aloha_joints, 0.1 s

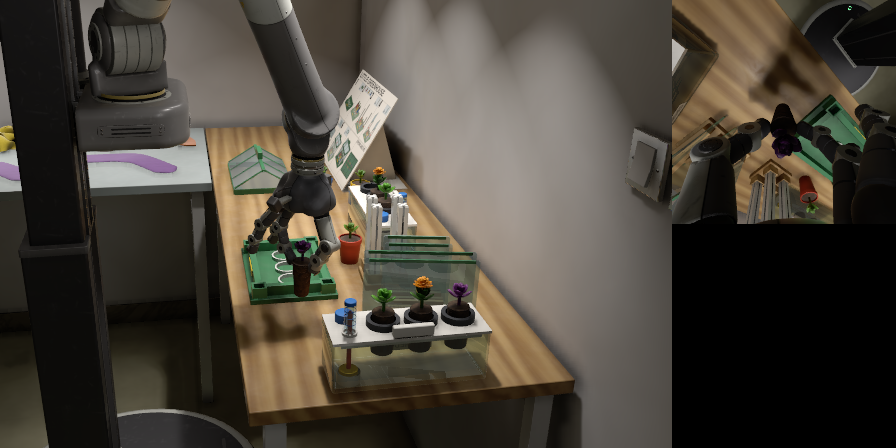R joints 68 44 33 131 -67 29 -121, 356 -214 133, -4 5 -100, -64 77 6, 33, tips 0 -30 176, 30 100 173, 0 27 177, -30 101 173. Torso joints 900. Base. Camera 132 -1495 734, 20 90 -38, 98 -21 2
[1.183, 0.766, 0.578, 2.294, -1.174, 0.512, -2.115, 0.22, 0.000, -0.030, 0.176, 0.030, 0.100, 0.173, 0.000, 0.027, 0.177, -0.030, 0.101, 0.173, 0.900, 0.000, 0.000, 0.000]

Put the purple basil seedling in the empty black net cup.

[1.105, 0.726, 0.641, 2.316, -1.137, 0.546, -2.040, 0.12, 0.000, -0.026, 0.175, 0.030, 0.100, 0.173, 0.000, 0.020, 0.176, -0.030, 0.100, 0.174, 0.899, 0.000, 0.000, 0.000]
